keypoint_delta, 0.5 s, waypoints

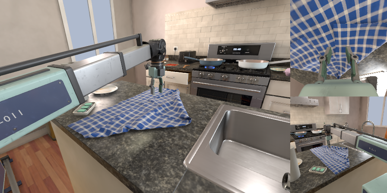R 56 245 694, 0 100 0, 85 0 53, 42. Base. Camera 1232, -1 37 93, 100 3 0

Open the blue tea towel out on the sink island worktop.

R489560521501501499498501503 B500500500
